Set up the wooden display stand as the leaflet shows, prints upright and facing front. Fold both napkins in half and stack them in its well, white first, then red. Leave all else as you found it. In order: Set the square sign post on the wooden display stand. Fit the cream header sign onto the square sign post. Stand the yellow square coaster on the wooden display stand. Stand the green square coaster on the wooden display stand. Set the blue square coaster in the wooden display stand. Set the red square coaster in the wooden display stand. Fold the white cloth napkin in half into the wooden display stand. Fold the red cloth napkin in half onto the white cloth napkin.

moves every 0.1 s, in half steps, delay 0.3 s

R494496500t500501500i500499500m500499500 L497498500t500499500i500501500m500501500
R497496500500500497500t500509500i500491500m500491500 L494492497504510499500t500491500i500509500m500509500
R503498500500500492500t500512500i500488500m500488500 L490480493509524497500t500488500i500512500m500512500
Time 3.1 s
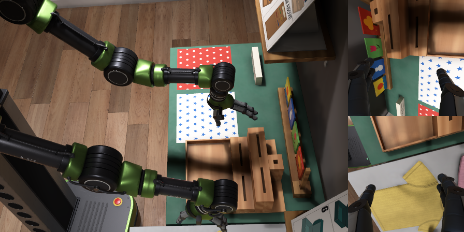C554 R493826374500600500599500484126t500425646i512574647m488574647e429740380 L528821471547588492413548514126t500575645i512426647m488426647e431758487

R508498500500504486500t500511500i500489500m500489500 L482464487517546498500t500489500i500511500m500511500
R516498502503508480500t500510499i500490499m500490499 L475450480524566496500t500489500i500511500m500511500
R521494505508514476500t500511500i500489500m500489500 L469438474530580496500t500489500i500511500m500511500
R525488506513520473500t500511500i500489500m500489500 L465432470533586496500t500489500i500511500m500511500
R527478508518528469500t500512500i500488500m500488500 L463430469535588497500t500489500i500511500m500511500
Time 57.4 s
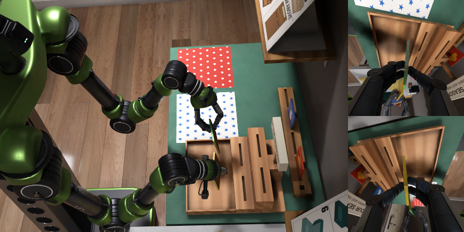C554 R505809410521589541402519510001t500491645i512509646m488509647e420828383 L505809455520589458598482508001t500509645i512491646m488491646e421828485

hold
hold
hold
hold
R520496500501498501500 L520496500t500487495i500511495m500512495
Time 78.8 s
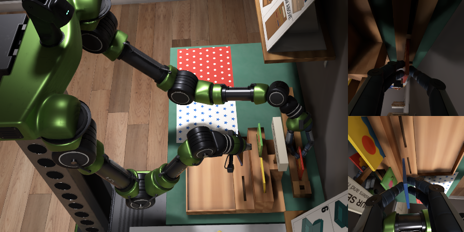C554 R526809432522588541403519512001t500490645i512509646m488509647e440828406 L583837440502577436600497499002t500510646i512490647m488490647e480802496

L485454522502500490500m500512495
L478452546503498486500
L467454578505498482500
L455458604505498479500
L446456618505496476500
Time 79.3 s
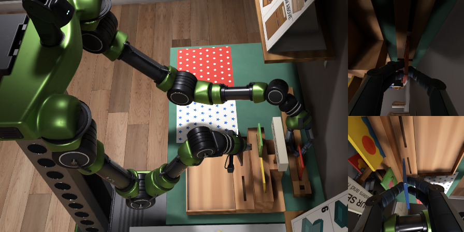C554 R526809432522588541403519512001t500490645i512509646m488509646e440828406 L582832442504577436600494499001t500509645i512490646m488490646e478805498

L439452619506496475500
L434444613511494473500
L427438606511494473500
L417432596512494475500
L409430587513494476500
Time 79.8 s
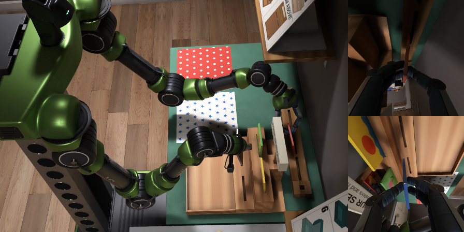C554 R526809432522588541403519512001t500490645i512509646m488509646e440828406 L573823463518577439598478502001t500508645i512490646m488490646e465817507

L398430570515492483500
L386436551516490490500
L375452523514490503500
L373470497514492514500
L385490475511494523500t500487494
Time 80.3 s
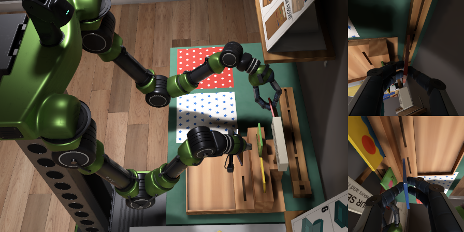C554 R526809432522588541403519512001t500490645i512509646m488509646e440828405 L557810482534578448593462504001t500508645i512490646m488490646e451825512

L403504465509496527500
L429512466507498524500
L450512471504500521500
L467510479503500514500
L478506485501500510500
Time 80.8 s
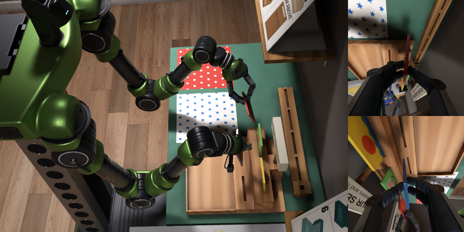C554 R526809432522588541403519512001t500490645i512509646m488509646e440828406 L534806481528586457596471506001t500509645i512490646m488490646e444828509

L486504491501500507500
L489502494
hold
hold
hold
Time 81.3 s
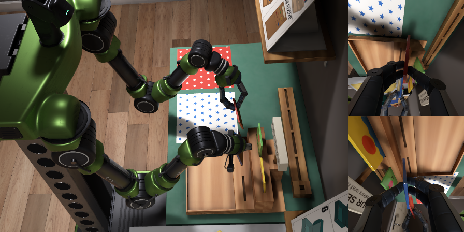C554 R526809432522588541403519512001t500490645i512509646m488509646e440828406 L528808477520588458598480506001t500509645i512490646m488490646e444828508

hold
B497497500
B490488501
B479476503
L492494491 B470466504
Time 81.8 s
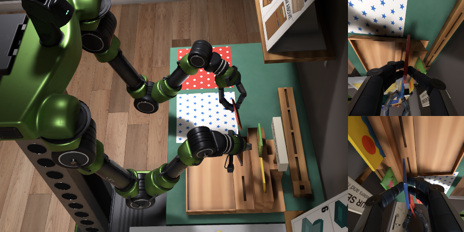C554 R526809432522589541403519512001t500490645i512509646m488509646e440828405 L527809477520589458598481506001t500509645i512490646m488490646e443828507

B465460505
B465460505
B469464504
B477474503
B488486502
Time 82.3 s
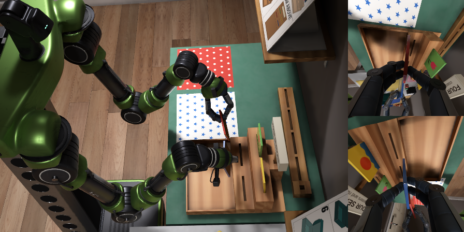C554 R510808416522588541402520511001t500490645i512509646m488509646e425828389 L510808461521589459598480507001t500509645i512490646m488490646e427828491

hold
hold
hold
L496496498500500500500
hold
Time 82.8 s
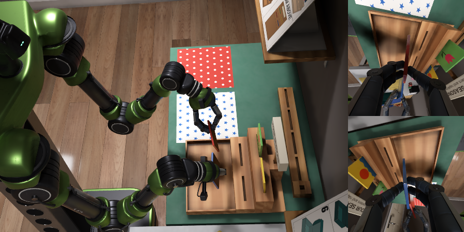C554 R505809411521588541402519510001t500490645i512509646m488509646e419828383 L505809456521589459598481508001t500509645i512490646m488490646e421828485

hold
hold
hold
Lm500513494
Rt500511496i500488494 L497498500
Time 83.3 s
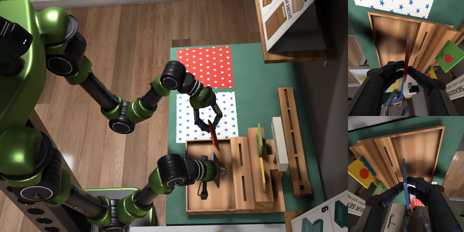C554 R504809410522588541402519510001t500490645i512509646m488509646e419828382 L505808455521589459598481508001t500509645i512490646m488490646e421828485

hold
hold
R500500500 L500500500
R518508499500498503500 L520510503494502503500
R541520497500496508500 L541522505484506507500
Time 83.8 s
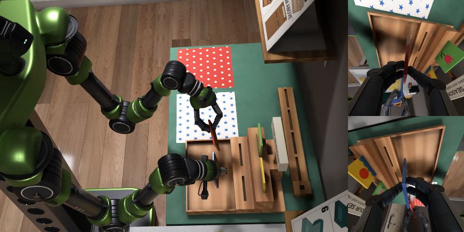C554 R504809410522588541402519510002t500490646i512508646m488508646e419828382 L505808455521589459598481508001t500509645i512490646m488490646e421828485

R574536493497494514500 L572538509471512511500
R599550491497490517500 L595552512460516513500
R606554493497490517500t500513494i500489495 L604558514454518513500
R596552494498490516500 L596558513457516513500
R571544496498492513500 L576548510467512509500
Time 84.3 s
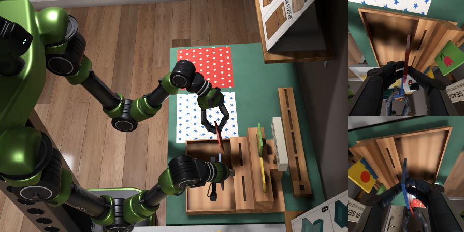C554 R514814410514590541401513506002t500490646i512508646m488508646e426825382 L514814456513584447599487504001t500509645i512490646m488490646e425826487

R550534497 L554538507477508505500
R527526496498498504500 L531528504486504503500
R514520497 L514520500t500488495i500513495
R504514499 L506514500
R500510500 L501510499
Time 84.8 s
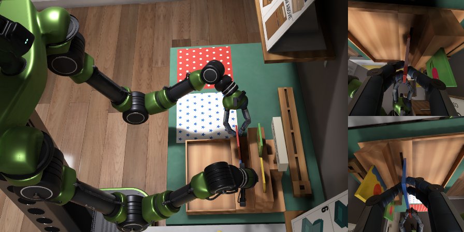C554 R529823409504591540400504501001t500490645i512508646m488508646e437820382 L529824457502571429600495497001t500509645i512490646m488490646e433823492

hold
hold
hold
hold
R497500497502500496500 L497500500
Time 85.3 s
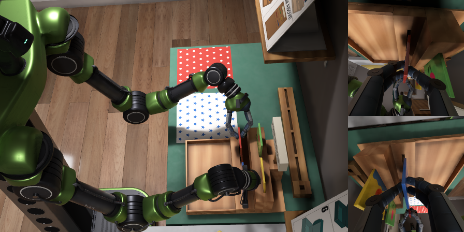C554 R530826409504592540400504501001t500490645i512508646m488508646e436820382 L530826457502570428600495497001t500509645i512491646m488491646e433823492

R499500496502502493500
R499502496503502492500 L496502501
R499500496502502493500
R497500497502502493500
hold
R497500500
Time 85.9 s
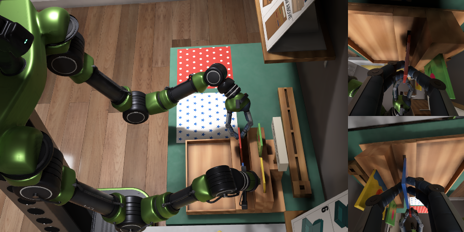C554 R530826408508591541400507502001t500490645i512508646m488508646e434821381 L530827457502570428600495497001t500509645i512491646m488491646e432823492

hold
hold
hold
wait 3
R499502499501502499500 L499502499
R499508499500502497500 L499508499
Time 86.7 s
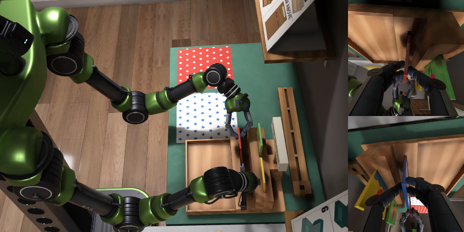C554 R530826408510591541400509503001t500490645i512508646m488508646e433822381 L530827457502570428600495497001t500509645i512491646m488491646e432823492

R497514497 L499514499
R497516497 L497516500
R497514494 L498514504
R497510491 L497510508
R497512491 L498510507
R499516496500502500500 L498514504503498500500
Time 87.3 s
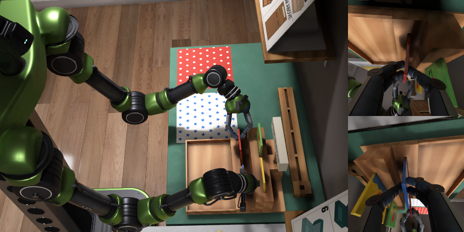C554 R530829408511591541401510504001t500490645i512508646m488508646e431823381 L530829457502570428600495497001t500509645i512491646m488491646e431823492

R501518504494504497500 L502516496506492497500
R503516511489506497500 L503516489511484495500
R503514514485506495500 L503512486513480493500
R501510513486504497500 L503510486513482493500
R500506508 L502506490509486495500
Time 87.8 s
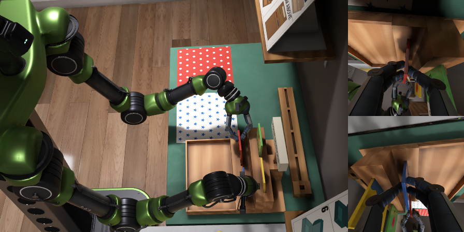C554 R530833407512591539401511505001t500490645i512508646m488508646e430824381 L531833457505572430600494501001t500509645i512491647m488491646e430824492

R498502504496502498500 L500502494
hold
hold
R500498500
hold
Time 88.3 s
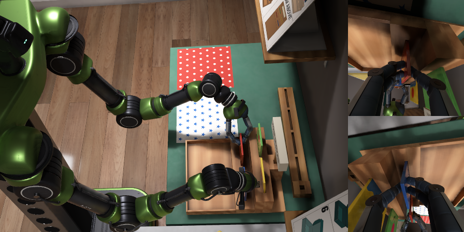C554 R531834409514593533401513506001t500490645i512508646m488508646e429824383 L532834456513575435599490509001t500510646i512492646m488491646e426826489

Rt500507497i500495498m500494497 Lt500493497i500506497m500506497
Rt500501500i500499500m500499500 Lt500499500i500501500m500501500
Rt500499500i500502500m500501500 Lt500501500i500498500m500498500
Rt500497500i500503500m500503500 Lt500503500i500497500m500497500
R497500500t500496500i500504500m500504500 Lt500503500i500496500m500496500
Rt500495500i500505500m500505500 Lt500506499i500494500m500494500
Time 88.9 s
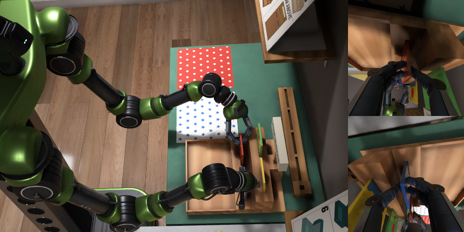C554 R531834409514593533401513506003t500488646i512509646m488509646e429824383 L532834456513575435599490509003t500511646i512491646m488490646e426826489

Lm500496500
Ri500503500m500503500 Lt500503499i500497500
Lt500501500
hold
R497490500m500501500 L499490499
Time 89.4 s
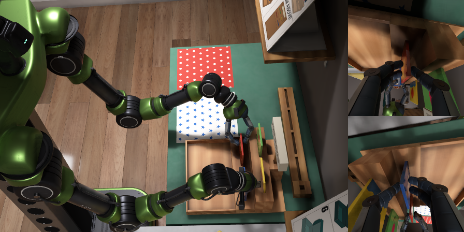C554 R531834409514593533401513506014t500483646i512514646m488514646e429824383 L532834456513575435599490509015t500517645i512485646m488485646e426826489

R497474500i500501500 L497474500
R497454500 L497454500
R494438500 L494438500501500499500
R483428500503500497500 L482428498509500497500
R462422501507502493500 L460418496521498496500
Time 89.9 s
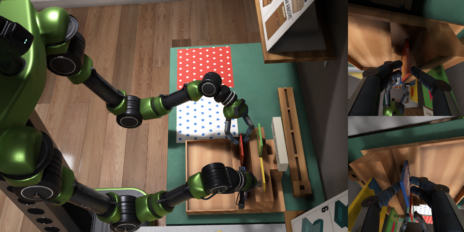C554 R531831409514593533401513506016t500482646i512516646m488516646e430823383 L532831456514575435599490510016t500518645i512484646m488484646e427826489

R446420502512502492500 L445418495530498494500
R438426501512502492500 L439424494534498492500
R446440502510502493500 L446438496530498494500
R458456502509502495500 L458454496523498495500
R472468502 L470468498516498496500
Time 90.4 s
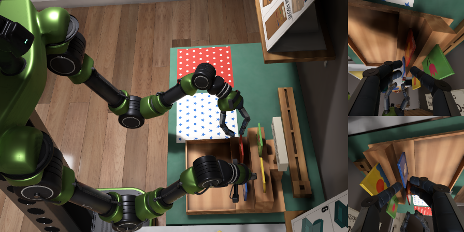C554 R524816409519591537402517508017t500482646i512516646m488516646e430823383 L525816456517583446599486509016t500518645i512484646m488484646e429825487

R480478500504500499500 L479478498511500497500
R486484500 L484484498507500499500
R489490500503500500500 L489488500506500500500
R492492500 L492492500
hold
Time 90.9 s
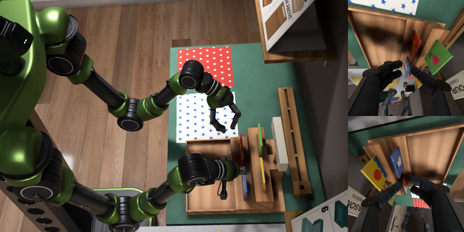C554 R518809410521589541402519510017t500482646i512516646m488516646e428824383 L519809455520588457598482508016t500517645i512484646m488484646e429824485

L497498500501500499500
hold
hold
hold
hold
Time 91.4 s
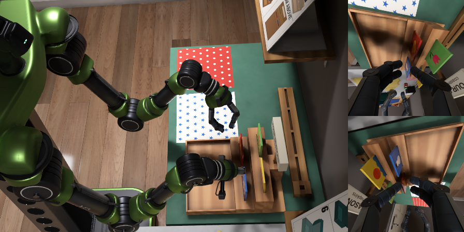C554 R517809410521589541402519510017t500482646i512516646m488516646e428824383 L518809455520589459598481508016t500518645i512484646m488484646e429824484

B497505500
B493515500
B488526500
R494496511499500499500 B483536500
B479544500
B476551500
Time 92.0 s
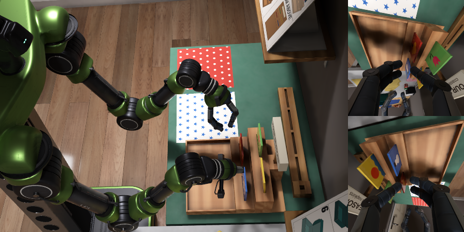C554 R515809414521588542402519510017t500482646i512516646m488516646e426824388 L516809460520589459598481508016t500518645i512484646m488484646e427824490

B474556500
B472560500
B471561499
R499498501 B471561500
B472558500
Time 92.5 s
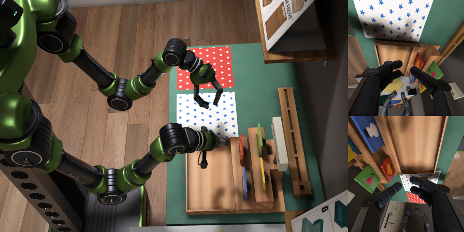C554 R502809443522588541402519510017t500482646i512516646m488516646e413825416 L503809488520589459598481508016t500518645i512484646m488484646e414824517

L499498499 B474554500
B478547500
B482540500
B486531500
B490521500
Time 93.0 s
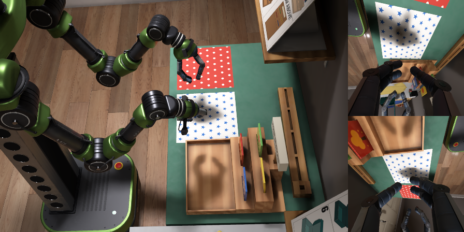C554 R488808473522589541402519510017t500482646i512516646m488516646e399824446 L489809519521589458598481508016t500518645i512484646m488484646e400824547

B495510500
hold
hold
hold
hold
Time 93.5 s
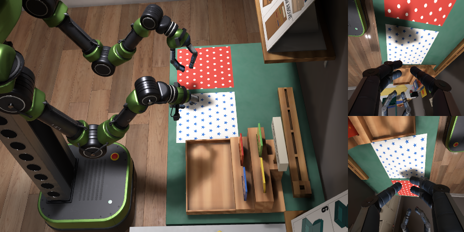C554 R484809483522589541402519510017t500482646i512516646m488516646e395824455 L484809528520589458598481508016t500518645i512484646m488484646e396824557

hold
R486516505493500496500t500495499i500506500m500506500 L486516505507500496500t500506500i500494500m500493500
R477538505483502491500t500486499i500514500m500514500 L477538505516498490500t500514500i500485500m500485500
R463568508472504485500t500479499i500522500m500522500 L463568508527496485500t500522500i500478500m500478500
R453586512464504482500t500474500i500526500m500526500 L452586510536496482500t500526500i500473500m500474500
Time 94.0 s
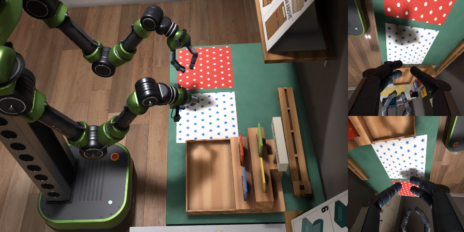C554 R484809482522589541402520510018t500482646i512517646m488517646e394825455 L484809528521589459598481508018t500518646i512483646m488483646e396825557

R445600514458504479500t500473500i500528500m500528500 L445600514540496478500t500527500i500472500m500472500
R443606516458504479500t500480500i500521500m500521500 L445606514543496478500
R447610514459504481500 L449612513539496480500
R454614510465504484500 L456614512534496481500
R466610508473502487500 L464612509526498486500
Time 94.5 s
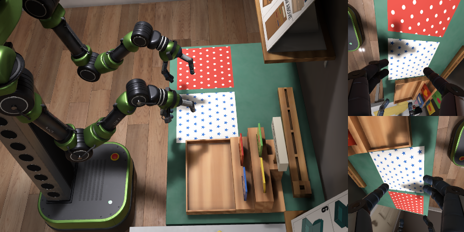C554 R475826484533593518406533506086t500448646i512551647m488551647e373832457 L476826531533593481594467504087t500553646i512449647m488449647e374832557

R474602505482502490500 L476602507519498491500t500501500
R484582504 L484582504
R491562503494500497500 L491562503506500497500
R496542501 L496542501
R497528500 L497528500501500499500
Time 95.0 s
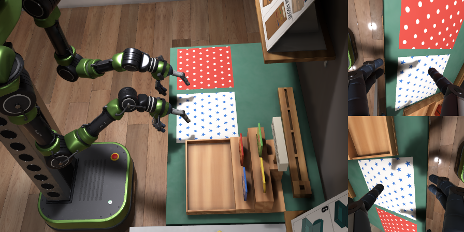C554 R469848485542591500409542502095t500443645i512556647m488556647e356834452 L470848533542591498591458499095t500557646i512445647m488445646e354834562

R499518499 L499516499
R499510499 L499510499
hold
hold
hold
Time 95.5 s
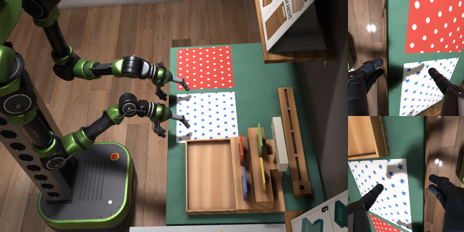C554 R469854485542591499409542501096t500443645i512556647m488556647e354834451 L469854533542591499591458499095t500557646i512445647m488445646e352834563

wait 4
L499498499
hold
hold
R500508483 L498508483
R499518467501502499500 L498518469
R499532465 L498532466
R498542474 L499540473
R497542486 L499542484
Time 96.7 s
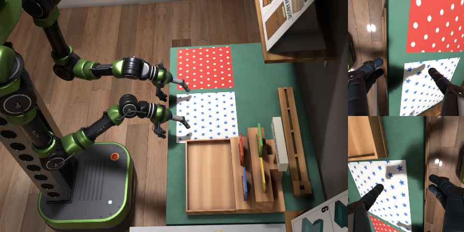C554 R469856483542591499409542501096t500443645i512556647m488556647e353834451 L469856531542591499591458499095t500557646i512445647m488445646e352834563

R497538494 L496536493
R487524498 L487524498
R477514499 L479512501
R470512501 L470510501t500498500
R466508499t500506502 L466506502t500494501
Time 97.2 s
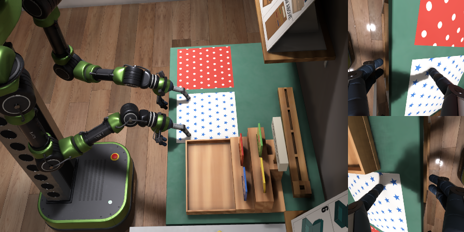C554 R469862480543590500410543502098t500441645i512556647m488556647e349833449 L469862527543590499590457499097t500559645i512445647m488445646e352834563

R462504501t500509502 L462504501t500492501
R459504500t500512502 L462504501t500490501
R459504500t500513502 L460504502t500489502
R460506499t500514502 L462504501t500489502
R460506499t500514503 L460504502t500488502
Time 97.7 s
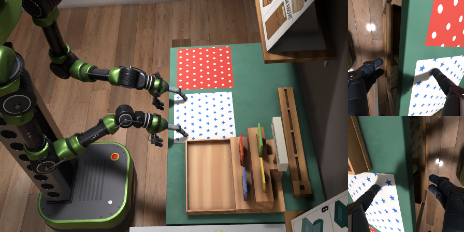C554 R463863480544590500410544502103t500436644i512556647m488556647e344833447 L463863527544590499590456499101t500563644i512445647m488445646e347833566

R462506501t500515503 L462504501t500487502
R460506499t500516503 L462506501t500487502
R462508501t500517502 L463506502t500487502
R469506499t500517502 L472504502t500486502
R480502500t500518502 L480500502
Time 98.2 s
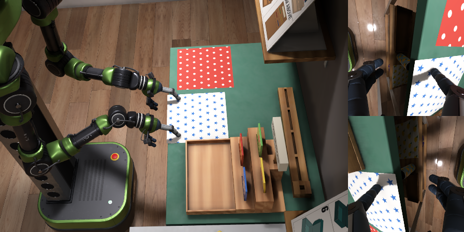C554 R456863480544590500410544502100t500439645i512556647m488556647e339832444 L457863528544590499590456499099t500561645i512445647m488445646e342832569

R489488500 L490484501t500486502
R492474500t500516501 L493470501t500486501
R494474500t500514501 L496470501
Rt500508500 Lt500497500
R497490500t500493500 Lt500508499
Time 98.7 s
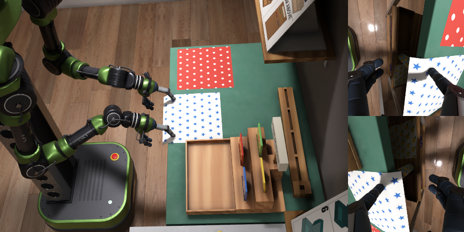C554 R453861480544590500410544502090t500449646i512556647m488556647e337832442 L454861528543590499590457499088t500550646i512445647m488445646e340832571

Rt500488499 Lt500510499
Rt500488499 Lt500509499
hold
hold
R503498500499500493500t500504500i500495500m500495500 L503500500500500494500t500495500i500505500m500505500
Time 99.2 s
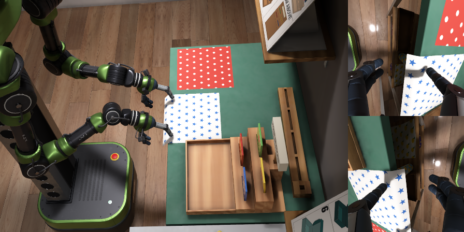C554 R452859480542591500409542502092t500447646i512556647m488556647e337832443 L453858528542591499591458499093t500555646i512445647m488445646e340832570

R507498499499500487500t500504500 L506500500499500487500
R511500500499500479500t500504500i500495500 L511502500499500479500t500495500m500506500
R516502499499500470500t500504500i500495500m500495500 L514502500499500470500t500495500i500505500m500506500
R517504500499500465500t500504500i500495500m500495500 L517504500501500466500t500495500i500505500m500506500
R518506499499500462500t500504500i500495500m500495500 L517506500501500463500t500495500i500505500m500506500
